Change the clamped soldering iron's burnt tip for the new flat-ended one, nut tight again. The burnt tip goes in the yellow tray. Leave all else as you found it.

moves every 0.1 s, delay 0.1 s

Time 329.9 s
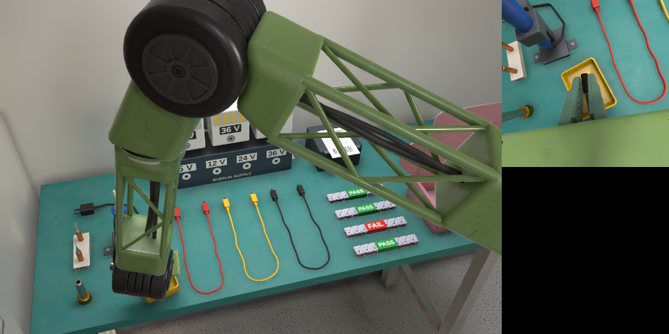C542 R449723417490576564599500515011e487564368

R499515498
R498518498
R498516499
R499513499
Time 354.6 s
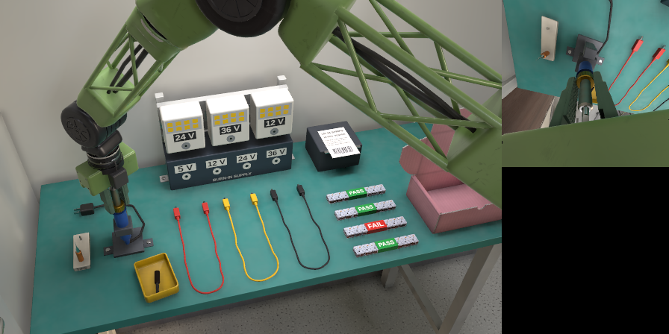C542 R429701436500600500570500571027e502557398

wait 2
R500500500500514500500
R500500500500528500500
R500500500500535500500
R500500500500538500500
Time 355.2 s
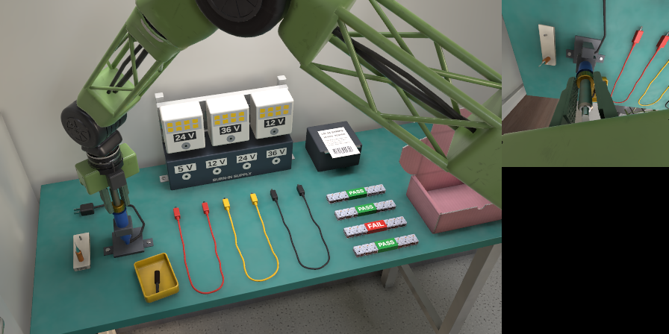C542 R429701436500600500583500555027e502557398

R500500500500540500500
R500500500500541500500
R500500500500541500500
R500500500500540500500
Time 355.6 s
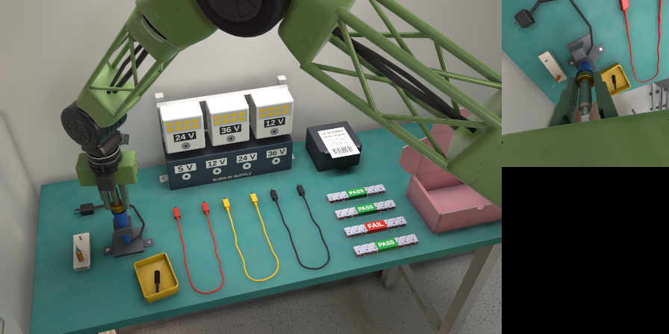C542 R429701436500600500600500497027e502557398

R500500500500540500500
R500500500500541500500
R500500500500541500500
R500500500500540500500
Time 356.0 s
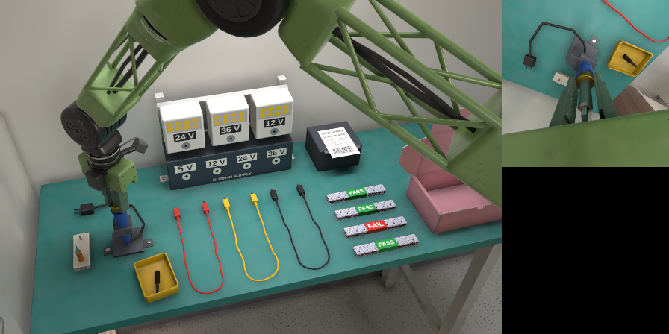C542 R429701436500600500580500439027e502557398

R500500500500540500500
R500500500500541500500
R500500500500541500500
R500500500500540500500
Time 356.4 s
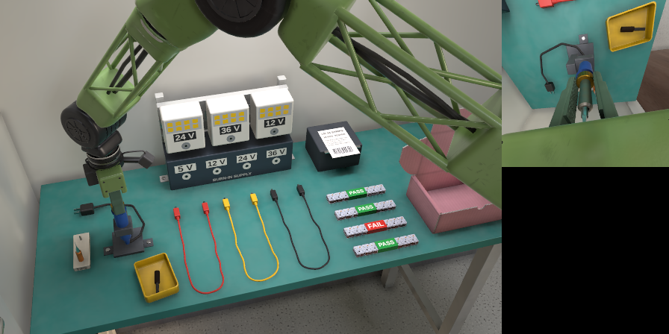C542 R429701436500600500529500404027e502557398

R500500500500540500500
R500500500500540500500
R500500501500541500500
R500500501500541500500
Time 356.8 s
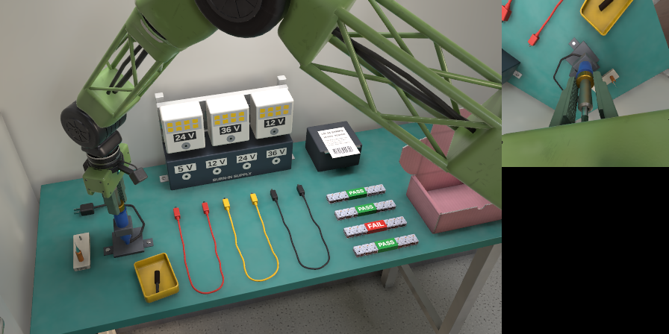C542 R429701436500600500468500405027e502557398

R500500500500540500500
R500500500500540500500
R500500500500541500500
R500500501500541500500
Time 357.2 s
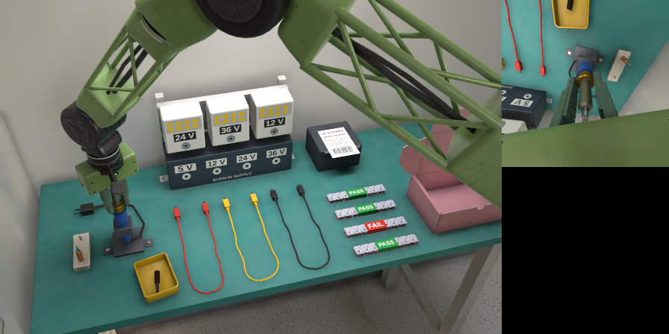C542 R429701436500600500419500442027e502557398

R500500501500540500500
R500500501500540500500
R500500501500541500500
R500500501500541500500
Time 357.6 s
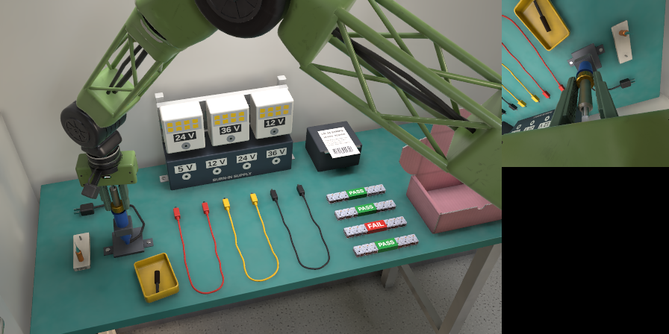C542 R429701436500600500400500500027e502557398

R500500501500540500500
R500500501500540500500
R500500501500539500500
R500500501500535500500
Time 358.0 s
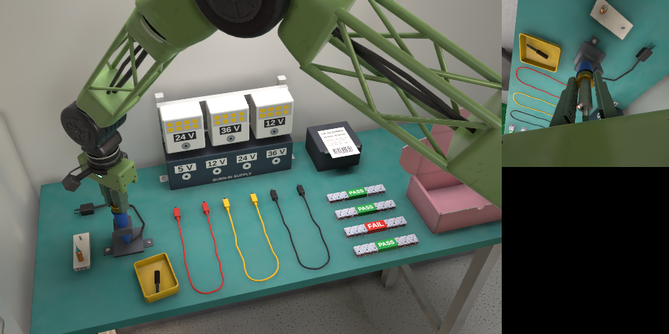C542 R429702436500600500419500559027e502557398

R500500501500528500500
R500500501500519500500
R500500501500505500510
R500500501500486500500
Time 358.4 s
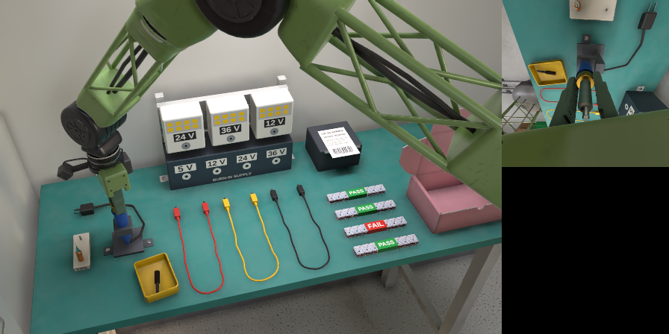C542 R429702436500600500451500587027e502557398

R500500501500471500500
R500500500500463500500
R500500499500460500500
R500500499500459500500
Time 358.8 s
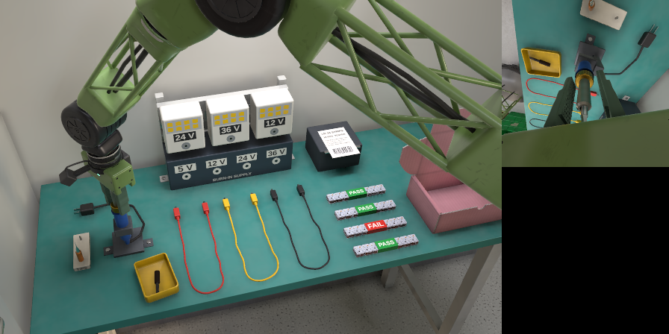C542 R429702436500600500423500564037e502557398

R500500500500459500500
R500500500500460500500
R500500500500460500500
R500500500500459500500
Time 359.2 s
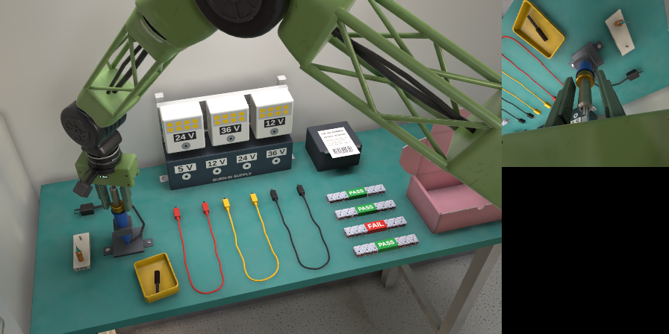C542 R429702436500600500400500506037e502557398

R500500500500459500500
R500500500500460500500
R500500500500460500500
R500500500500460500500
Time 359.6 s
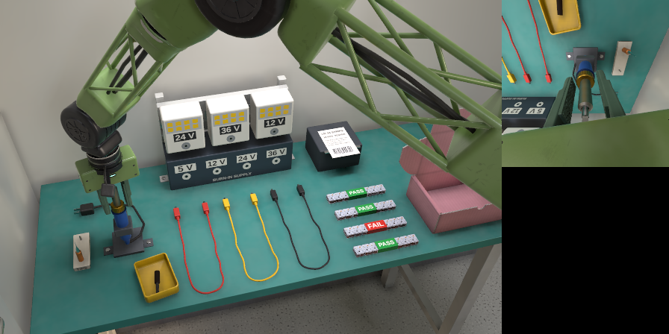C542 R429702436500600500415500447037e502557398

R500500500500460500500
R500500500500459500500
R500500500500459500500
R500500500500460500500
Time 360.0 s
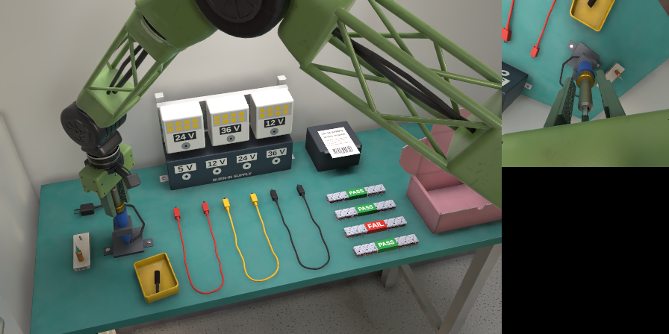C542 R429702436500600500463500407037e502557398

R500500500500460500500
R500500500500460500500
R500500500500459500500
R500500500500459500500
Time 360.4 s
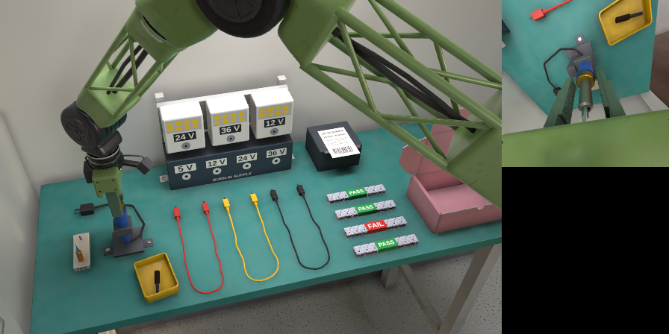C542 R429702436500600500524500403037e502557398

R500500500500460500500
R500500500500460500500
R500500500500460500500
R500500500500459500500
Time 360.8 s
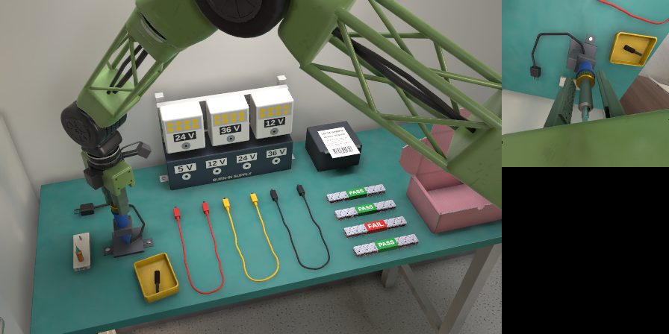C542 R429702436500600500576500435037e502557398

R500500500500459500500
R500500500500460500500
R500500500500460500500
R500500500500460500500
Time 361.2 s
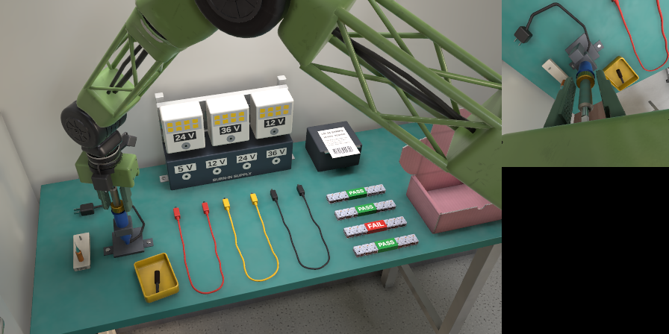C542 R429702436500600500600500492037e502557398

R500500500500460500500
R500500500500462500500
R500500500500467500481
R500500500500476500500
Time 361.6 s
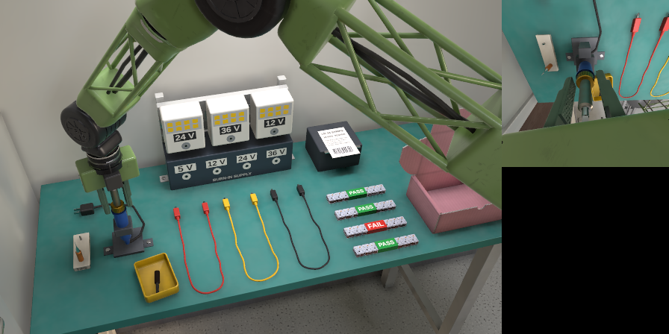C542 R429702436500600500587500550037e502557398

R500500500500484500500
R500500500500492500500
hold
hold
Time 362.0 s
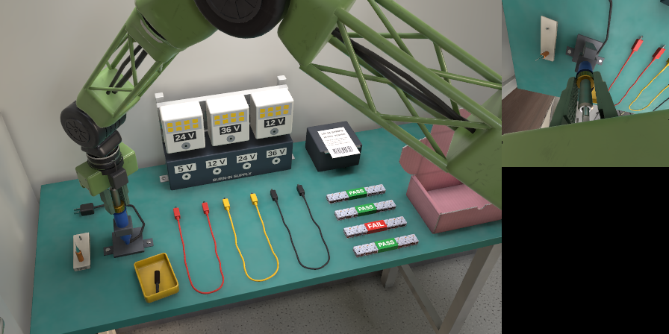C542 R429702436500600500570500571026e502557398

R500500500500514500500
R500500500500528500500
R500500500500535500500
R500500500500539500500
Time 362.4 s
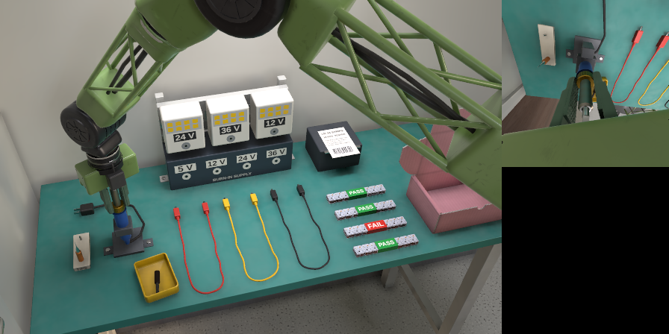C542 R429702436500600500583500555026e502557398

R500500500500540500500
R500500500500540500500
R500500500500540500500
R500500500500541500500
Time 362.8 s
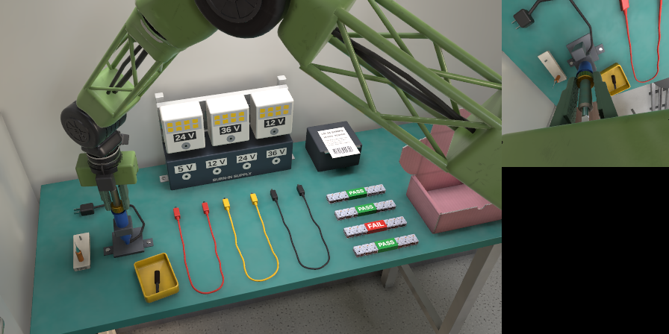C542 R429702436500600500600500498026e502557398

R500500500500541500500
R500500500500540500500
R500500500500540500500
R500500500500541500500
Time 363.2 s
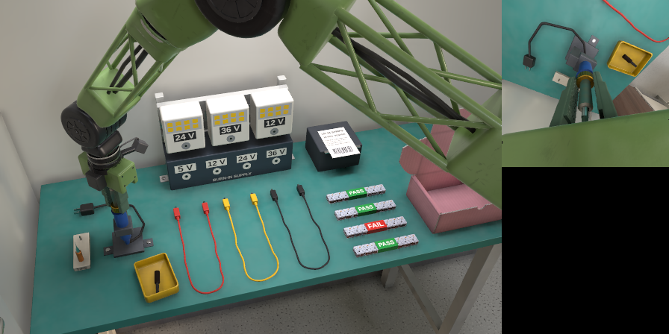C542 R429702436500600500580500440026e502557398

R500500500500541500500
R500500500500540500500
R500500500500540500500
R500500500500541500500
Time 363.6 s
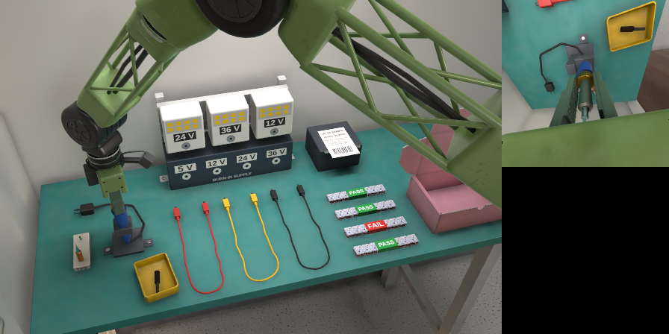C542 R429702436500600500530500404026e502557398

R500500500500541500500
R500500500500540500500
R500500501500540500500
R500500501500541500500
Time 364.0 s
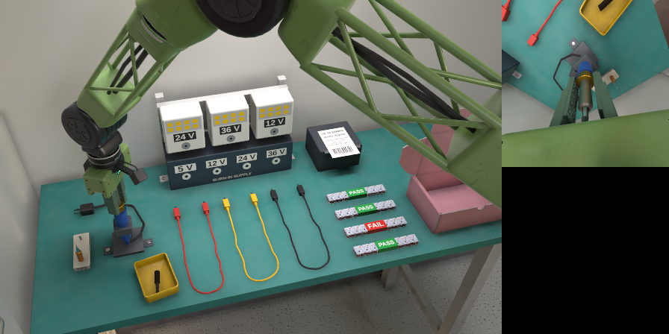C542 R429702436500600500468500405026e502557398

R500500500500541500500
R500500500500540500500
R500500501500540500500
R500500501500541500500
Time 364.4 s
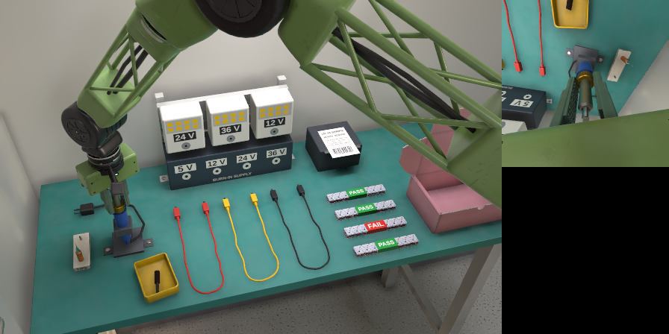C542 R429702436500600500419500442026e502557398

R500500501500541500500
R500500501500540500500
R500500501500540500500
R500500501500541500500
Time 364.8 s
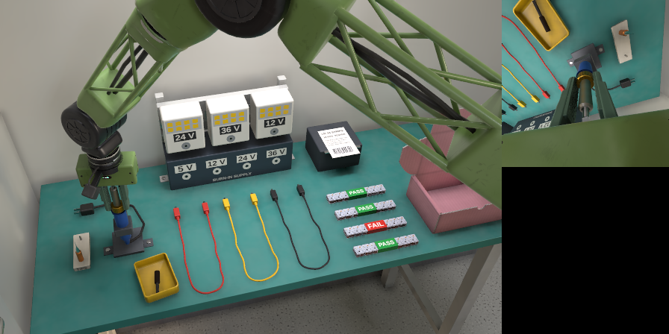C542 R429702436500600500400500500026e502557398

R500500501500541500500
R500500501500540500500
R500500501500538500500
R500500501500535500500
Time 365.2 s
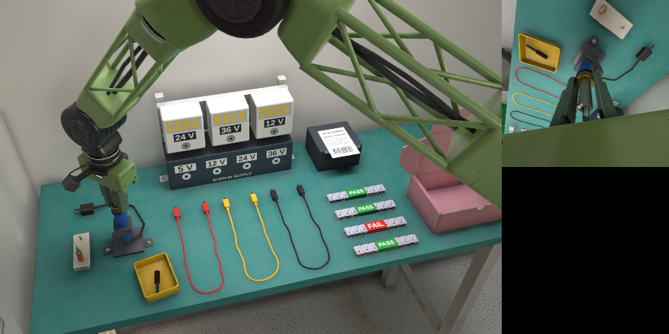C542 R429702436500600500419500559026e502557398

R500500501500529500500
R500500501500519500500
R500500501500504500511
R500500501500486500500
